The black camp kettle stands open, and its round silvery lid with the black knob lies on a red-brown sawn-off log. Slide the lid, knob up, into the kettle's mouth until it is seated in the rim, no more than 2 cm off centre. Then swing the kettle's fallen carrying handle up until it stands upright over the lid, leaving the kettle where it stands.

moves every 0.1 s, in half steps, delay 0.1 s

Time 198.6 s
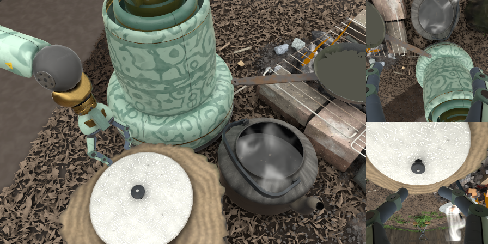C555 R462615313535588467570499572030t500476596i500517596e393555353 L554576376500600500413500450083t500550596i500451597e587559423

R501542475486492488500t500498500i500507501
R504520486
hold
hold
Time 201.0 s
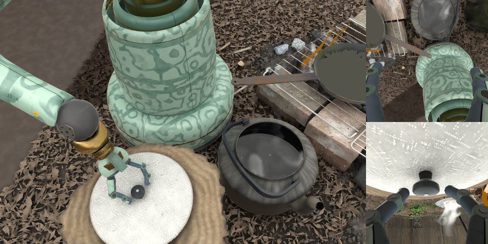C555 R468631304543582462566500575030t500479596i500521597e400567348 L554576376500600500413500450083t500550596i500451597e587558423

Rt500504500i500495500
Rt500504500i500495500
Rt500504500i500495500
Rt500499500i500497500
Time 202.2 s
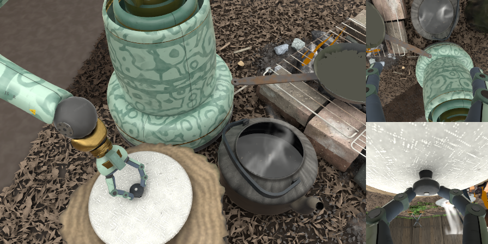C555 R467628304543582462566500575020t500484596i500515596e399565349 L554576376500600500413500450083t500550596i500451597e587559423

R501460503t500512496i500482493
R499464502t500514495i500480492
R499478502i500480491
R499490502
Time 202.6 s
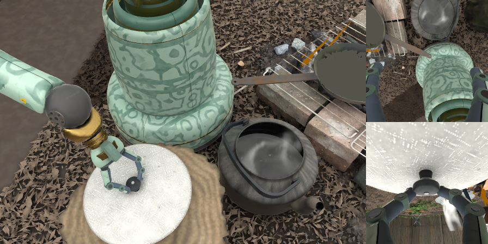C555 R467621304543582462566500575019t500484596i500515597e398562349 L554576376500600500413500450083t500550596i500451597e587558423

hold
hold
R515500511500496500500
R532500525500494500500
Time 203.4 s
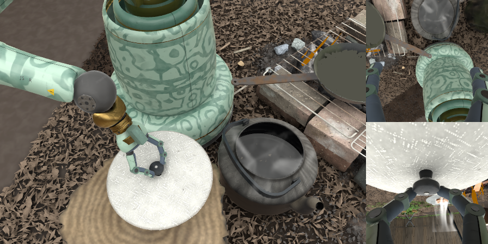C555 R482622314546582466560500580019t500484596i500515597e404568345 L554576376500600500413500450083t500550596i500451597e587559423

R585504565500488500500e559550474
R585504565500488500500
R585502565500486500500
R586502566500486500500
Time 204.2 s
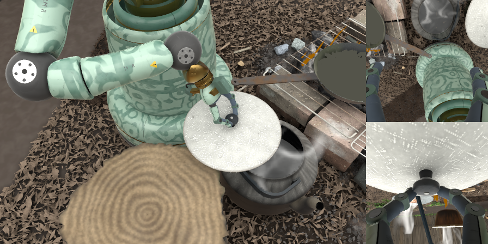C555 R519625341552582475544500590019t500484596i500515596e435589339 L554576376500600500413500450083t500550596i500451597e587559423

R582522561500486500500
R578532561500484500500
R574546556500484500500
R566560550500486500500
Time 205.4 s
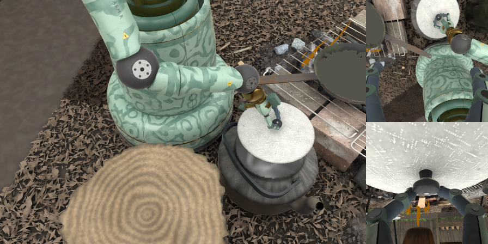C555 R549672363555582483529500596019t500484596i500515596e469607362 L554576376500600500413500450083t500550596i500451597e587559423

R497562498
R496540500
R497520501
hold
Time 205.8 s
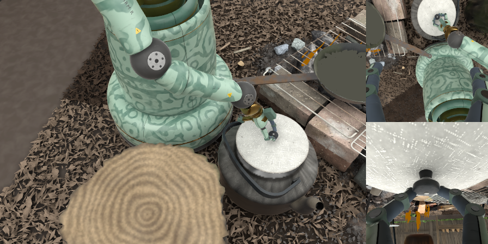C555 R548682363555582483529500596019t500484596i500515596e474609368 L554576376500600500413500450083t500550596i500451597e587559423

hold
hold
hold
hold
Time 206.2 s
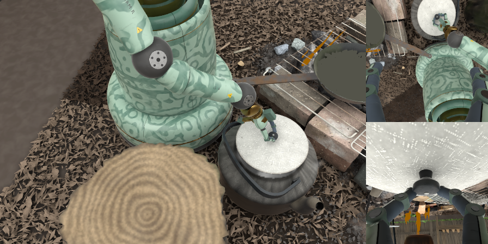C555 R548682363555582483529500596019t500484596i500515596e474609369 L554576376500600500413500450083t500550596i500451597e587559423

R497496498
hold
hold
hold
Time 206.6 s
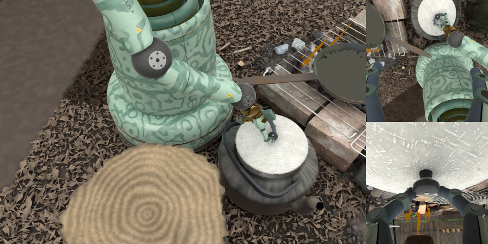C555 R548682362555582483529500596019t500484596i500515596e474609368 L554576376500600500413500450083t500550596i500451597e587559423

R499508502
R499518502
R497520501
R497518501
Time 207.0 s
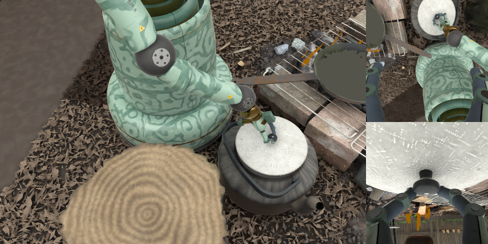C555 R548685362555582483529500596019t500484596i500515597e477608371 L554576376500600500413500450083t500550596i500451597e587559423

R497518501
R496516502
R496512502
R496508502
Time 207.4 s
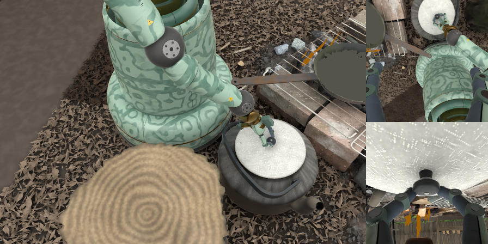C555 R548689362555582483529500596019t500484596i500515596e481608375 L554576376500600500413500450083t500550596i500451597e587559423

hold
R497498501
hold
R497496501
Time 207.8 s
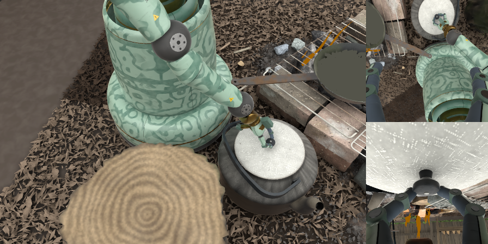C555 R548690362555582483529500596019t500484596i500515596e484606379 L554576376500600500413500450083t500550596i500451597e587559423

hold
hold
Rt500507498i500490497
Rt500500501i500499500
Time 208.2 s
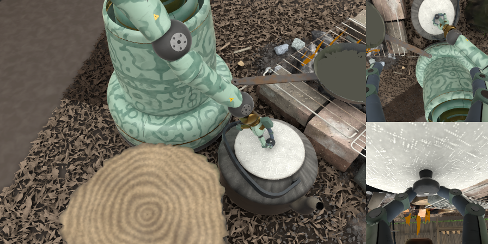C555 R548690362555582483529500596019t500484596i500515597e484606378 L554576376500600500413500450083t500550596i500451597e587559423

Rt500498500i500502500
Rt500496500i500504500
Rt500495499i500506499
Ri500505500
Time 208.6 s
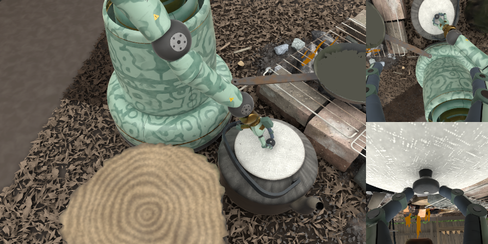C555 R548690362555582483529500596028t500480597i500518597e484606378 L554576376500600500413500450083t500550596i500451597e587559423

Rt500498500
hold
R494492503503502499500t500501500
R485480505505506499500
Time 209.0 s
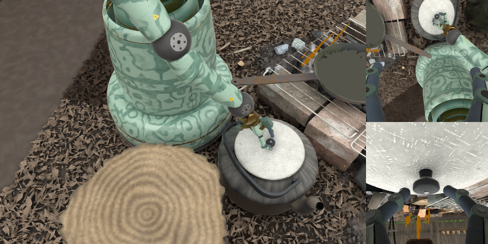C555 R548690362555582484530499595033t500478596i500521597e483607377 L554576376500600500413500450083t500550596i500451597e587559423

R475470507510510499500
R465472508516516500500
R457484510525522501500
R451496509528526500500
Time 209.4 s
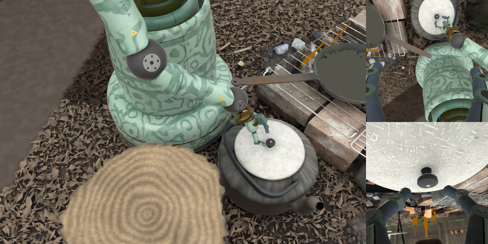C555 R541686364553584487540488591032t500479596i500522597e468611368 L554576376500600500413500450083t500550596i500451597e587559423

R448504507529526498500
R447508508529526498500
R447508508528526500500
R447510508528526500500e458502489
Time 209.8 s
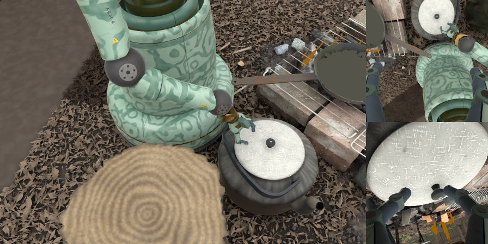C555 R530687366551586495557471577032t500479596i500522597e456613367 L554576376500600500413500450083t500550596i500451597e587559423

R445510507528526500500
R445510507530526501500
R448510507530526501500
R455512506528526500500
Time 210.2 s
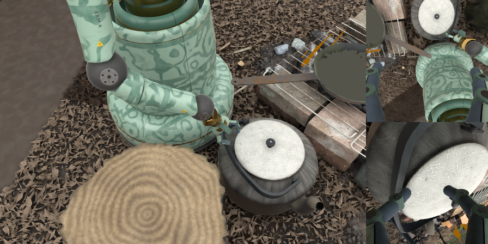C555 R518690367551586503570456556032t500479596i500522597e447613365 L554576376500600500413500450083t500550596i500451597e587559423

R464514507523524500500
R478520506516516500500
R492528507509508501500
R508532507
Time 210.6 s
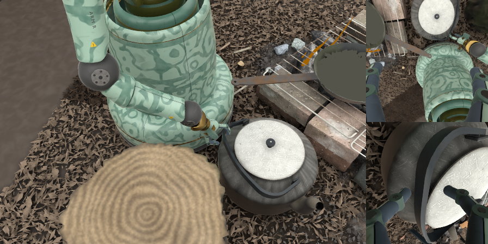C555 R513694369551585508576450541032t500479596i500522597e446613366 L554576376500600500413500450083t500550596i500451597e587559423

R517532507
R520530505
R515524502
R510512499
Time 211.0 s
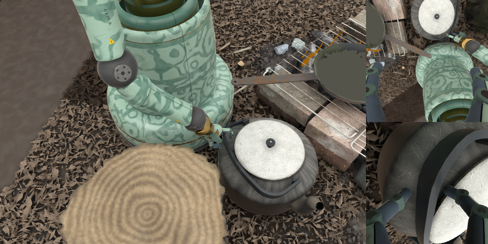C555 R517701370551585508576450541032t500479596i500522597e457613368 L554576376500600500413500450083t500550596i500451597e587559423

hold
hold
hold
hold
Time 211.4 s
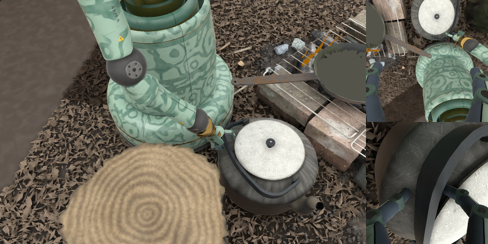C555 R517702369551585508576450541032t500479596i500522597e460613368 L554576376500600500413500450083t500550596i500451597e587559423

hold
R498496503
hold
R498496503
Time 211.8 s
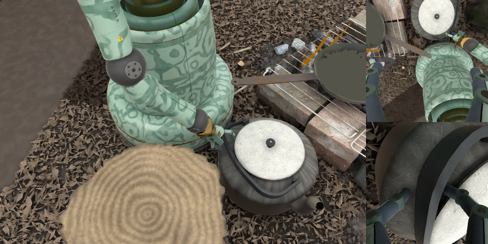C555 R517702369551585508576450541032t500479596i500522597e459613368 L554576376500600500413500450083t500550596i500451597e587559423

hold
hold
R499498502i500499500
R500500504t500505499i500492498
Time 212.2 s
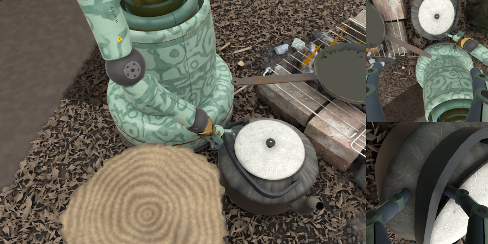C555 R517702370551585508576450541032t500479596i500521597e459613368 L554576376500600500413500450083t500550596i500451597e587559423

Rt500504500i500495500
Rt500504500i500495500
Rt500504501i500497501
Rt500504500i500496500
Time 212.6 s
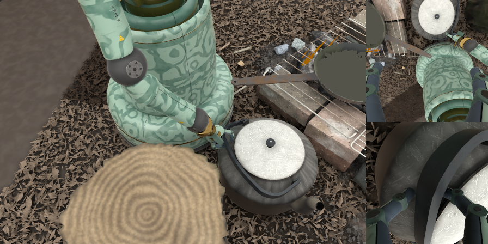C555 R517702370551585508576450541022t500483596i500516596e460613369 L554576376500600500413500450083t500550596i500451597e587559423

Ri500498500
Rt500505498i500491497
Rt500501500i500499500
Rt500505499i500493498
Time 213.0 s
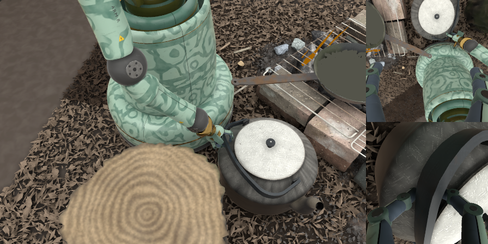C555 R517702370551585508576450541011t500488595i500510595e460613369 L554576376500600500413500450083t500550596i500451597e587559423

Rt500509497i500488495
R501496503t500513494i500483491
R500488507t500498501i500506502
R501480505498500503500i500512505
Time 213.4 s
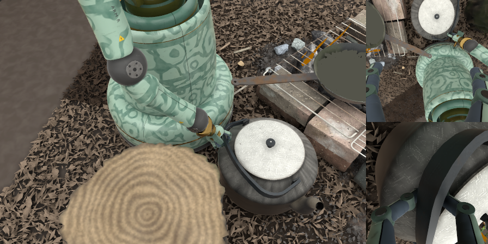C555 R518702371551585508576450541000t500492595i500501592e459614369 L554576376500600500413500450083t500550596i500451597e587559423

R502468501495500509500t500494503i500514506
R506458501493500512500t500498501i500506502
R515448506491500516500i500501500
R526440515489500519500t500503499
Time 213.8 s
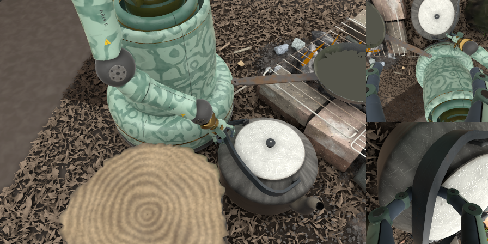C555 R518696371545589505580457543019t500483598i500513597e453615370 L554576376500600500413500450083t500550596i500451597e587559423

R538438522487500523500t500505499
R548442528487500523500t500507498
R556452530487500523500t500508497
R555462532488500521500t500508497
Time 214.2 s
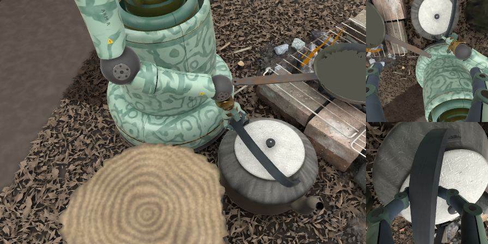C555 R528683376528596495586477546017t500484597i500512597e459615372 L554576376500600500413500450083t500550596i500451597e587559423

R549476531490498517500t500507498
R541486526492498514500t500506498
R529492517495500509500
R518494513497500505500
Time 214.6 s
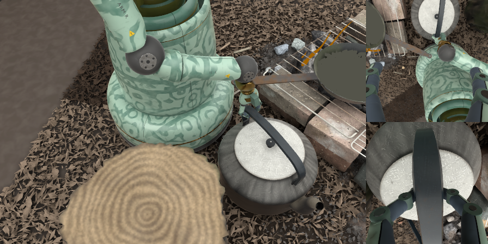C555 R536680380519598490587488547013t500489596i500512597e469613376 L554576376500600500413500450083t500550596i500451597e587559423

R509496508498500503500t500503500
hold
Rt500502500i500498500
hold
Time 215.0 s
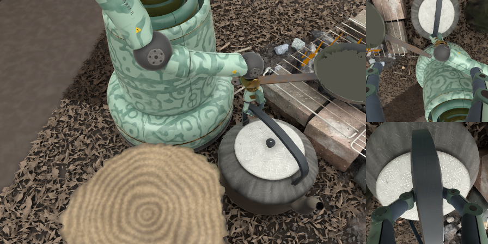C555 R538679381516598489588491547013t500489596i500513597e473612378 L554576376500600500413500450083t500550596i500451597e587559423

Rt500495500i500503500
Rt500489500i500510499
Rt500487500i500511499
Rt500492500i500507499
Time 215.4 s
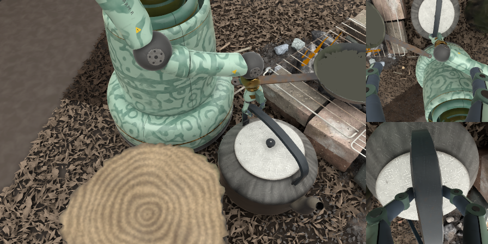C555 R538679381517598489588491547029t500480596i500520597e473612378 L554576376500600500413500450083t500550596i500451597e587559423

Rt500497500
hold
R498494499t500494500i500506500
R495478501t500482500i500518500
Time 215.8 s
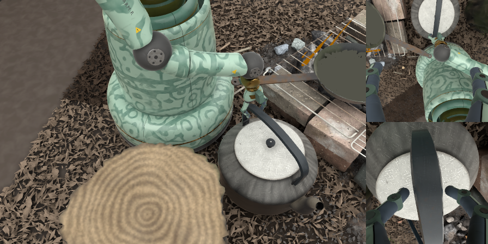C555 R538679381517598489588491547035t500477596i500523596e473612378 L554576376500600500413500450083t500550596i500451597e587559423

R493456505t500475500i500525500
R488430509
R485414510
R486424508
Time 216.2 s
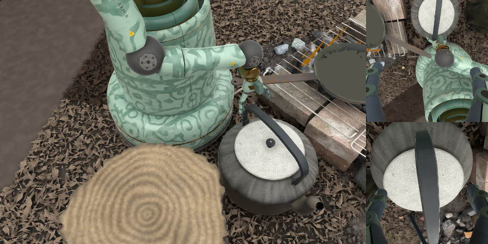C555 R536666383517598489588490547083t500451596i500548597e468613374 L554576376500600500413500450083t500550596i500451597e587559423

R488444505t500499500
R494468503i500501500
hold
hold
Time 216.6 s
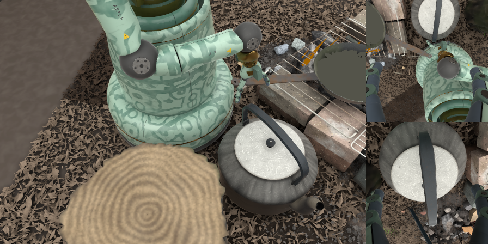C555 R534658383517598489588491547083t500450596i500549596e466613373 L554576376500600500413500450083t500550596i500451597e587559423

hold
hold
hold
R500500500
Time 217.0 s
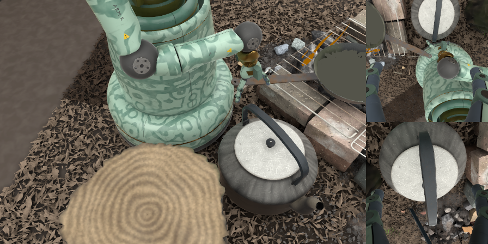C555 R534659383517598489588491547083t500450596i500549596e466613373 L554576376500600500413500450083t500550596i500451597e587559423

hold
R498500499
hold
hold
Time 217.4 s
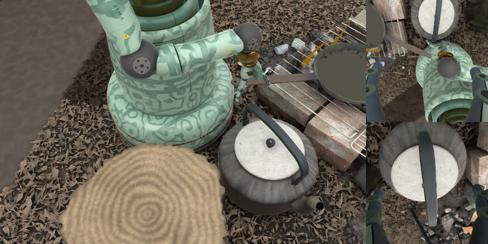C555 R534659383517598489588491547083t500450596i500549596e466613373 L554576376500600500413500450083t500550596i500451597e587559423

hold
hold
hold
hold
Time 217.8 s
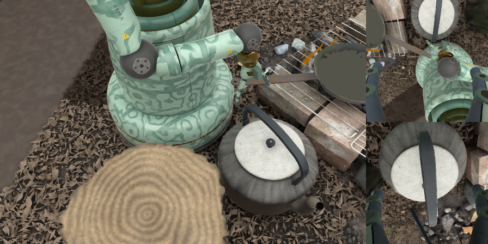C555 R534659383517598489588491547083t500450596i500549596e466613373 L554576376500600500413500450083t500550596i500451597e587559423

hold
hold
hold
hold
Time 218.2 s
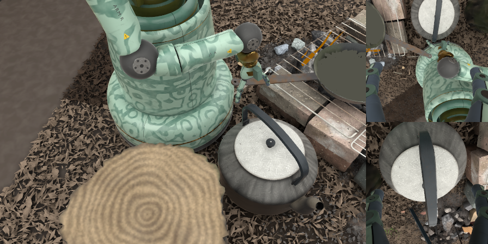C555 R534659383517598489588491547083t500450596i500549596e466613373 L554576376500600500413500450083t500550596i500451597e587559423

hold
hold
hold
hold
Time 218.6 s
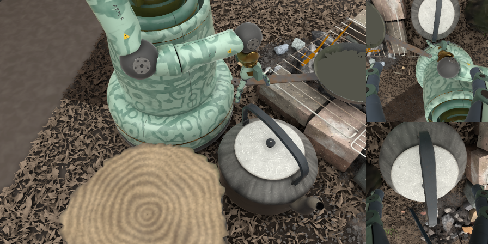C555 R534659383517598489588491547083t500450596i500549596e466613373 L554576376500600500413500450083t500550596i500451597e587559423

done
